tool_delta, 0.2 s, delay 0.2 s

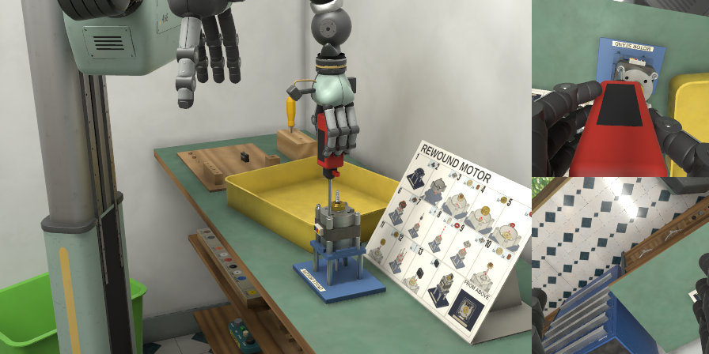R -85 179 901, 0 100 0, 20 0 98, 126, tips 0 -75 145, 23 74 147, 0 74 147, -23 74 147. L 117 406 1370, -1 100 -1, -41 0 91, 35, tips 0 26 144, 23 -24 146, 0 -27 146, -23 -24 146. Base. Camera 1528, -1 32 95, 100 3 0

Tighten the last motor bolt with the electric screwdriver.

R500500500500500500500 L500501483500500499485t500463481i500524491m500525491r500521493 B500500500
